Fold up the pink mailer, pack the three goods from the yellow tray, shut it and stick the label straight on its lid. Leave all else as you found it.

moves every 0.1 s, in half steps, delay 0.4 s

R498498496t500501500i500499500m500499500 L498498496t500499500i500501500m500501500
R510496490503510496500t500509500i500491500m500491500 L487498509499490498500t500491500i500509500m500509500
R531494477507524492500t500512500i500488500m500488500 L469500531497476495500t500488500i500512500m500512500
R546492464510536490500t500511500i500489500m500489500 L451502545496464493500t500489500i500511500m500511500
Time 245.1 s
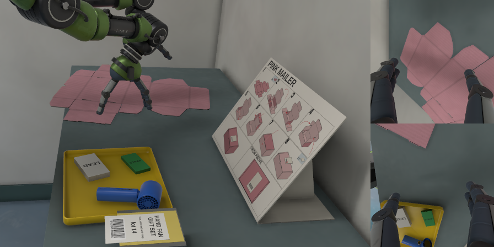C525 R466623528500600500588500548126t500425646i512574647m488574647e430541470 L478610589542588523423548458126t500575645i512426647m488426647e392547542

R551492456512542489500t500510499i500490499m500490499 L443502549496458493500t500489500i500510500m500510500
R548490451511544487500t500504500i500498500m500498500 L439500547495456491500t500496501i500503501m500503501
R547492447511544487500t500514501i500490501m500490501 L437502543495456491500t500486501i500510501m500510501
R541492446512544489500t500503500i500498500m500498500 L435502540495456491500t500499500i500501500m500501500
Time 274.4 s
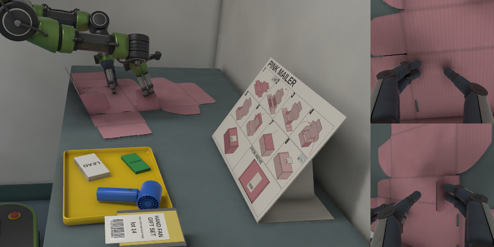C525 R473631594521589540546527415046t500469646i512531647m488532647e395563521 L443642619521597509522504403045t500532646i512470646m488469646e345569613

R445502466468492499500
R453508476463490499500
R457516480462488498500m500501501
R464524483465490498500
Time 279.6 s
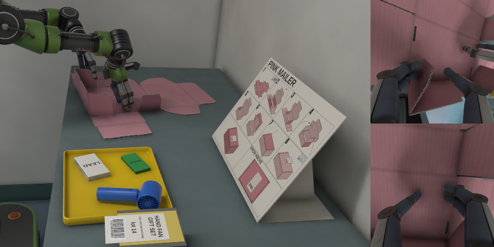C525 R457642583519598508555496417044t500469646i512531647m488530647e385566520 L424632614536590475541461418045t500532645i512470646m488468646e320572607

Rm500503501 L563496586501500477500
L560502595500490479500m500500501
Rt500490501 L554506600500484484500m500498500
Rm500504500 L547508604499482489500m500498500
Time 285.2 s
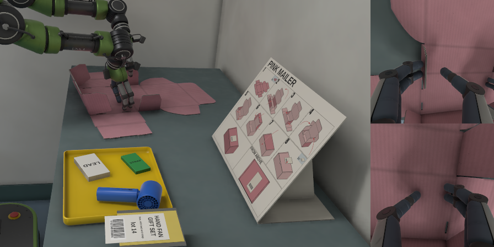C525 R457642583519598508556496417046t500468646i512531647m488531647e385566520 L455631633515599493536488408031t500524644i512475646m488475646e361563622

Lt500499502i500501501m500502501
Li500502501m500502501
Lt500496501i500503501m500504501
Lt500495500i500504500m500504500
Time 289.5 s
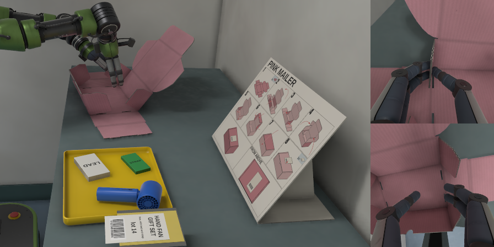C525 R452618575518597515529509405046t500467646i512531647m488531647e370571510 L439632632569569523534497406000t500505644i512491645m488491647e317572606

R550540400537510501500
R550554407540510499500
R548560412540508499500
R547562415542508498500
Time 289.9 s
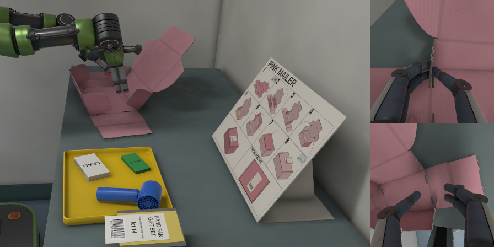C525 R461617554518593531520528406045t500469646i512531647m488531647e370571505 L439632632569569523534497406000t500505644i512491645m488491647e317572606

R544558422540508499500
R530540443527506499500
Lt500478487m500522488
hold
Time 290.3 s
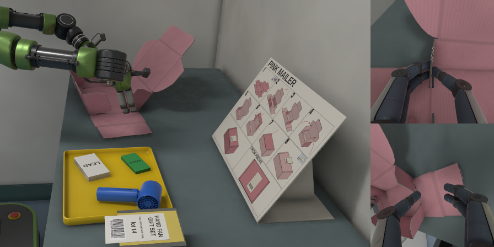C525 R469625540520585550516547413045t500469646i512531647m488531647e376570502 L439632632569569523534497406000t500505644i512491645m488491647e317572606

R496500502500500500500
hold
hold
hold
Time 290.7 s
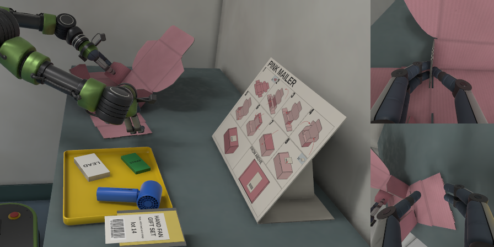C525 R475633529522574564514563423045t500469646i512531647m488531647e388567497 L439632632569569523534497406000t500505644i512491645m488492647e317572606

R498526505
R498548508
R495544512
R494524515
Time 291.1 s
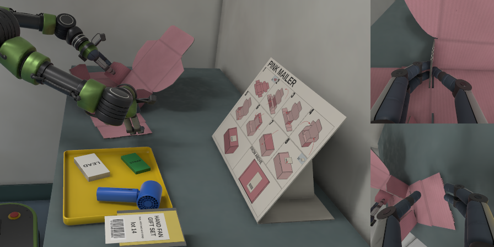C525 R475633529522574564514563423045t500469646i512531647m488531647e388567497 L439632632569569523534497406000t500505644i512491645m488492647e317572606

R492506518
R487502523
R488500520m500502501
R491498516m500502501
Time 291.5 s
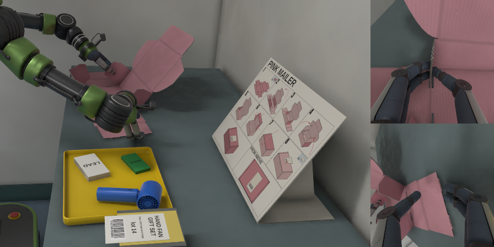C525 R475638530522573564514563423045t500469646i512531647m488531647e391566496 L439632632569569523534497406000t500505644i512491645m488492647e317572606

R491494512
R492486511
R491472509m500497500
R494456510m500494500
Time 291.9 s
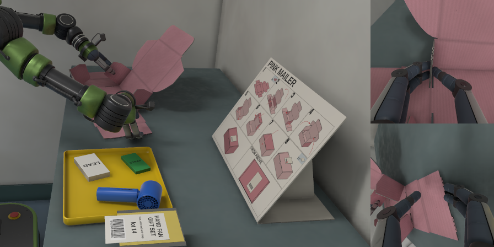C525 R474639533523574563514562423046t500469646i512531647m488532646e389566498 L439632632569569523534497406000t500505644i512491645m488492647e317572606

R491444512503500501500m500491499
R491438516504498500500m500489499
R486434521m500488499
R485432526507498501500m500487499
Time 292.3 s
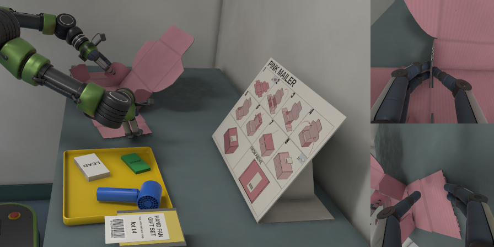C525 R473637534523574563514562423048t500469646i512531647m488537647e387567498 L439632632569569523534497406000t500505644i512491645m488492647e317572606

R482430535507498501500m500488498
R480428543507498501500m500489498
R476428552507496501500
R473432555507494501500 Lt500479488m500523488
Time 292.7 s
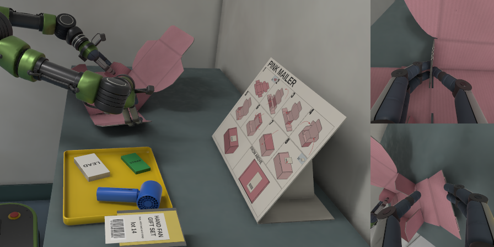C525 R472625536522573564515563423047t500469646i512531647m488534647e380569500 L439632632569569523534497406000t500505644i512491645m488492647e317572606

R470438562507494501500
R469446565504494500500m500498500
R467452570502492499500m500499500
R467460573499492498500m500501500
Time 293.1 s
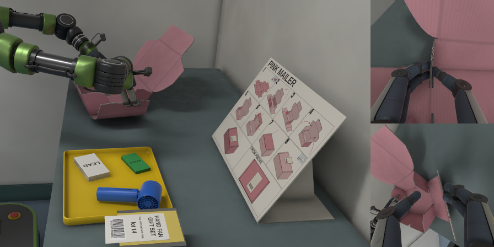C525 R470615542521572566515565425043t500469646i512531647m488527646e376570501 L439632632569569523534497406000t500505644i512491645m488492647e317572606

R466466575497494499500m500503501
R465474578494494501500m500504501
R464484581489496501500m500504501
R464492581486496499500
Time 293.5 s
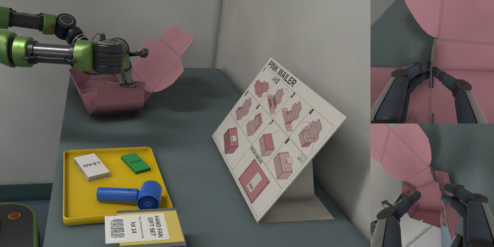C525 R464604555518570569519566427042t500469646i512531647m488525646e371571504 L439632632569569523534497406000t500505644i512491645m488492647e317572606

R464500581483498498500m500502500
R467506577480498497500
R475508555486498499500m500501500
Rm500501500
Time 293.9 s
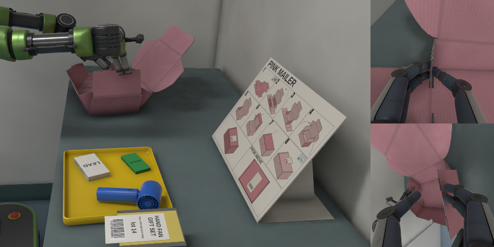C525 R459600567516573566521563425044t500469646i512531647m488528647e368571505 L439632632569569523534497406000t500505644i512491645m488492647e317572606

hold
R498500501
hold
hold
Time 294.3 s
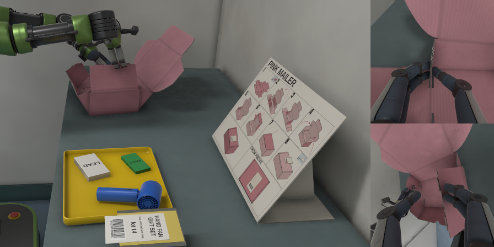C525 R453601580516580558523554419045t500469646i512531647m488531647e367571506 L439632632569569523534497406000t500505644i512491645m488492647e317572606

hold
R497498499 Lm500524487
R496498500m500499500
hold
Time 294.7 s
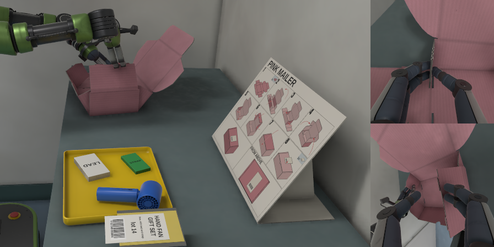C525 R453601580516580558523554419045t500469646i512531647m488531646e367571506 L439632632569569523534497406000t500505644i512491645m488492647e317572606

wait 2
Rm500498500 L490518490500492509500
L486524483501484515500
L484528475502478517500
R496502505 L484532475501476518500
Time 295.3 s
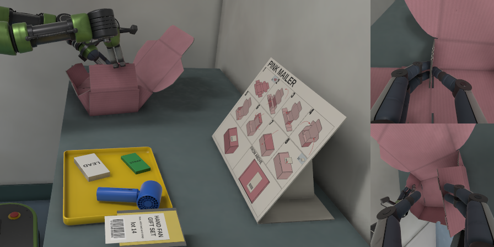C525 R453601580516580558523554419046t500469646i512531647m488532647e367571506 L439632632569569523534497406000t500505644i512491645m488492647e317572606

R487518523492498498500m500498500 L487534475500474516500
R475532541486496499500t500502500i500497500m500496500 L488534477496474514500
R458538532493492499500t500504499i500497499 L489536479493476513500
R443534508506486499500t500510498i500493499m500494499 L489540483491478512500
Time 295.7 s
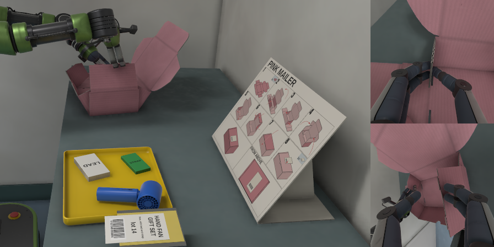C525 R453601580516580558523554419045t500469646i512531647m488531647e367571506 L438633630562572531543501410000t500505644i512492645m488491647e315571606

R436530478516482500500t500516495i500488497m500489497 L486546487488484511500t500477486m500522489
R438528461517484502500t500498501i500500501m500500501 L483550489485490510500
R462532450502494504500m500504501 L488538495488496507500
R487540443484506504500t500490503i500507502m500509503
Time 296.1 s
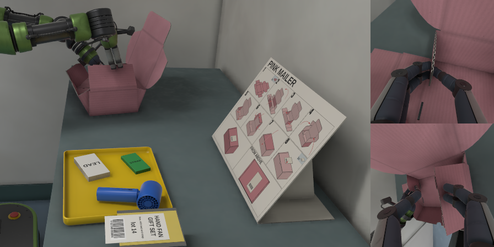C525 R448606585515583554526550417040t500471645i512529646m488528646e364572506 L437635626553575539556503417000t500505644i512492645m488491647e315571607

R507544442470514503500t500494501i500505500m500510502
R514546442465516503500m500511502
R512536455468514504500t500496500i500504500m500515502
R508526468474510503500i500503500m500514501
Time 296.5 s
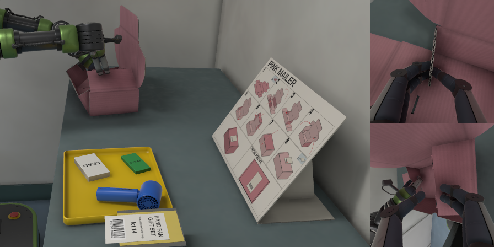C525 R439611578510580560532554422035t500473645i512526647m488523646e357572503 L435640625549579537561500421000t500504643i512491645m488490648e315572607

R504516482480506502500t500494500i500505500m500515500
R503510489485504501500t500495500i500505500m500504500
R502508492488504502500t500494500i500506500
R501506493488502502500t500493500i500507500m500500499
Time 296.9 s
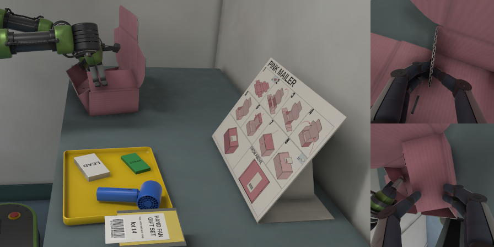C525 R440617570512588545525541412045t500468646i512530647m488530647e356572503 L435640625549579537561500421000t500504643i512491645m488490648e315572607

R502506495488502504500t500494500
R500504496488502504500t500493500i500506500m500503500
R498506496491502505500m500503500
R498506496494500506500t500493499i500505500m500505500
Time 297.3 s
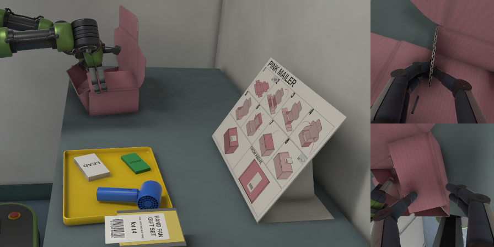C525 R441618566512592536521533408060t500460645i512535647m488540647e356572503 L435640625549579537561500421000t500504643i512491645m488490648e315572607

R498510496500498509500t500494500i500504500
R497514495508498514500t500493500i500505500m500505500
R495516496518504517500
R491520496526512518500t500494500i500505500m500504500
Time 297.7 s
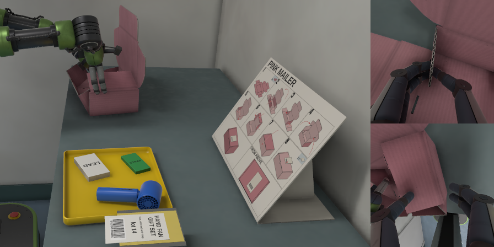C525 R441619565511594531519529406071t500454645i512542647m488542647e357572503 L435640625549579537561500421000t500504643i512491645m488490648e315572607

R486518496523524513500t500495500i500503500
R482514496515534506500t500494500i500504500m500504500
R478508498506542499500t500496500
R478506498501548497500t500496500i500504500m500504500
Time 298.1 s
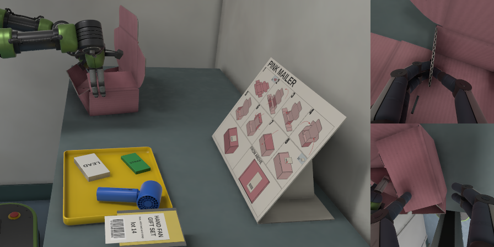C525 R440620564504593536517535408081t500448645i512547647m488547647e358572503 L435640625549579537561500421000t500504643i512491645m488490648e315572607

R479504500500550496500
R479504500498548496500t500498500i500503500m500503500
R480504502498548496500
R480504502501548497500t500504501i500500499m500501500
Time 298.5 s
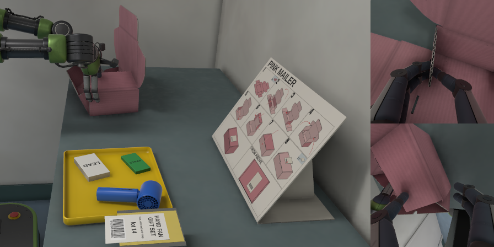C525 R437622563507589546499546411091t500443645i512551647m488551647e350572501 L435640625549579537561500421000t500504643i512491645m488490648e315572607

R484504504504546498500t500506501i500497500m500497500
R486504508507540501500t500513501i500493500m500492500
R494504510508526502500t500521501i500486501m500485500
R499504512507510501500t500524500i500484500m500483500
